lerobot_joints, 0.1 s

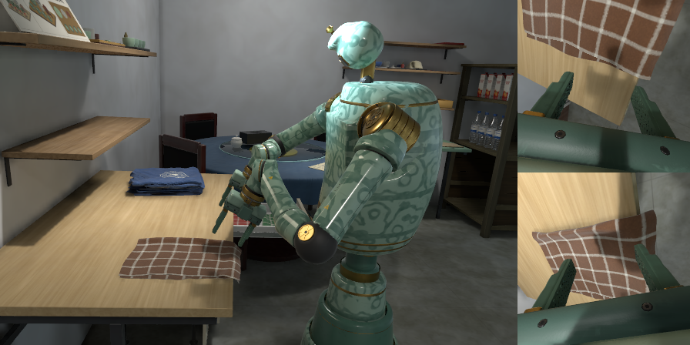R joints 54 34 -77 123 67 -113 27, 420 -109 933, 45 1 -89, -89 0 -45, 73. L joints 39 28 -60 122 64 -124 20, 423 107 931, 45 0 -89, -89 -1 -45, 72. Torso joints 388. Base. Camera 383 1140 1397, -3 -97 -26, -100 2 5
{"right_j1.pos": 54.4, "right_j2.pos": 34.3, "right_j3.pos": -77.1, "right_j4.pos": 122.9, "right_j5.pos": 66.8, "right_j6.pos": -113.3, "right_j7.pos": 27.2, "right_grip.pos": 67, "left_j1.pos": 39.4, "left_j2.pos": 27.9, "left_j3.pos": -60.4, "left_j4.pos": 121.7, "left_j5.pos": 63.9, "left_j6.pos": -124.4, "left_j7.pos": 20.3, "left_grip.pos": 65, "t1.pos": 388.0, "forward.pos": 0.0, "left.pos": 0.0, "turn_left.pos": 0.0}

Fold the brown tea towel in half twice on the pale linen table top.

{"right_j1.pos": 49.3, "right_j2.pos": 35.3, "right_j3.pos": -81.3, "right_j4.pos": 126.5, "right_j5.pos": 52.5, "right_j6.pos": -112.3, "right_j7.pos": 30.4, "right_grip.pos": 64, "left_j1.pos": 34.9, "left_j2.pos": 30.4, "left_j3.pos": -65.6, "left_j4.pos": 125.2, "left_j5.pos": 48.6, "left_j6.pos": -118.1, "left_j7.pos": 20.3, "left_grip.pos": 65, "t1.pos": 388.0, "forward.pos": -0.1, "left.pos": 0.0, "turn_left.pos": 0.0}
